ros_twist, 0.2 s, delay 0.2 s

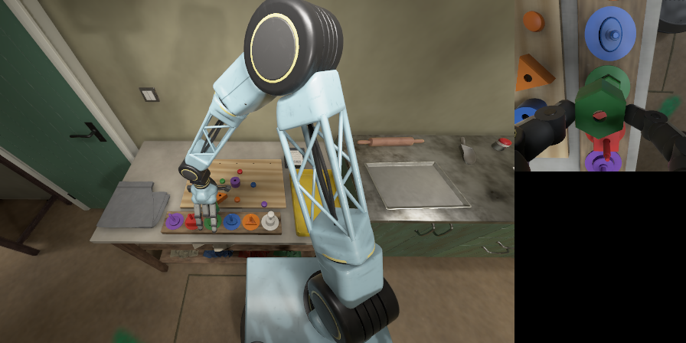R 428 404 160, 0 -1 -100, -100 3 0, 46, tips 0 -36 176, 30 107 171, 0 33 178, -30 95 176. Base. Camera 15 203 924, 62 0 -78, 0 -100 0

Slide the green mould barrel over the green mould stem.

twist: {linear: {x: -0.003, y: 0.003, z: -0.043}, angular: {x: 0.02, y: 0.00, z: 0.04}}
gripper: {position: 0.031}
thumb: {thumb_x: 0.000, thumb_y: 0.000, thumb_z: 0.000}
index: {index_x: 0.000, index_y: 0.000, index_z: 0.000}
middle: {middle_x: 0.000, middle_y: 0.000, middle_z: 0.000}
ring: {ring_x: 0.000, ring_y: 0.000, ring_z: 0.000}
cmd_vel: {linear: {x: 0.000, y: 0.000}, angular: {z: 0.00}}
